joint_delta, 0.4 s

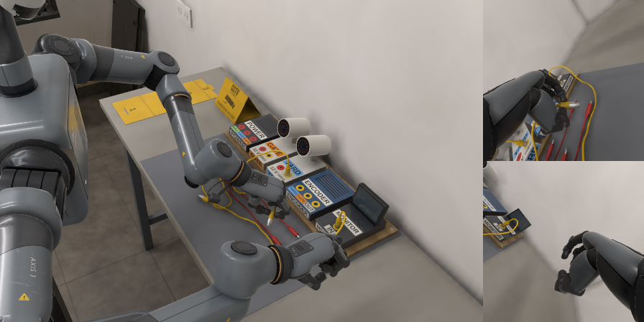R joints -15 96 -13 122 -20 -22 90, 559 -339 210, 56 -14 -81, 80 36 49, 12, tips 17 26 108, 26 66 109, 6 44 75, -13 40 67. L joints 58 38 -86 108 6 -62 80, 545 -64 80, 26 -2 -96, -87 44 -24, 1, tips 15 -32 108, 25 -54 110, 6 -45 64, -14 -43 56. Torso joints 727. Base. Camera 251 -788 927, 21 73 -65, 97 -26 1

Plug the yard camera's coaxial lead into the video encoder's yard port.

R501500499500500500500501t500499500i500500500m500499500r500500500 L535567434465312549416499t503492497i499508496m500500500r500501501 B500500500
